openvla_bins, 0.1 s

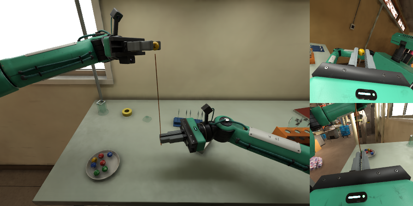R 29 117 482, -99 13 -11, -17 -59 79, 4. L -7 -139 354, 78 19 -59, -62 28 -73, 19. Base. Head 1 35. Camera 500, 0 -82 -57

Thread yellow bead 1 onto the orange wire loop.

128 128 128 128 128 128 0 128 129 129 128 128 128 36 128 128 128 128 128
